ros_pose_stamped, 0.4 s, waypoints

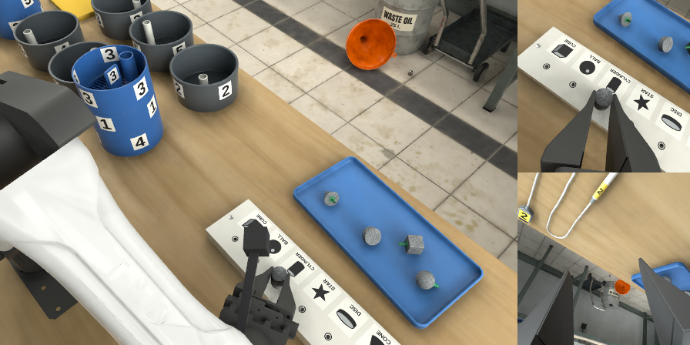R 340 -299 119, 44 7 -89, -68 68 -28, 75. L 254 25 56, 71 33 -62, 39 -92 -4, 19. Camera 83 -119 539, 44 45 -78, 71 -70 0
right_pose: {position: {x: 0.3402, y: -0.2985, z: 0.1193}, orientation: {x: -0.396, y: 0.889, z: -0.060, w: 0.222}}
right_gripper: {position: 0.0750}
left_pose: {position: {x: 0.2542, y: 0.0246, z: 0.0562}, orientation: {x: -0.885, y: -0.171, z: -0.421, w: 0.105}}
left_gripper: {position: 0.0187}

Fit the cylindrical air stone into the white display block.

right_pose: {position: {x: 0.3402, y: -0.2986, z: 0.1193}, orientation: {x: -0.396, y: 0.889, z: -0.060, w: 0.222}}
left_pose: {position: {x: 0.2540, y: 0.0248, z: 0.0507}, orientation: {x: -0.884, y: -0.171, z: -0.423, w: 0.105}}
left_gripper: {position: 0.0087}
